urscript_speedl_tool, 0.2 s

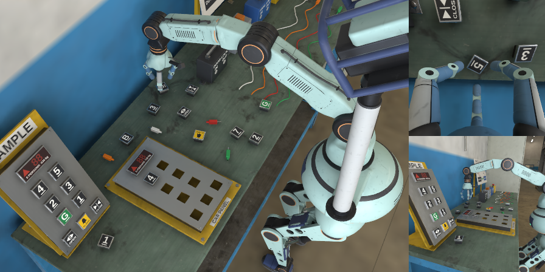R -131 1202 1113, 0 100 0, -85 0 -52, 57, tips 0 -36 146, 32 19 146, -32 18 147. Base. Camera 1263, 2 81 58, 100 -2 0

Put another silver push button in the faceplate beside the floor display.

speedl(in_tool([0.002, 0.000, 0.040, 0.00, 0.00, 0.04]), a=5)
rq_move(153)
set_thumb([0.000, 0.000, 0.000])
set_index([0.000, 0.000, 0.000])
set_middle([0.000, 0.000, 0.000])
set_base([0.000, 0.000, 0.00])
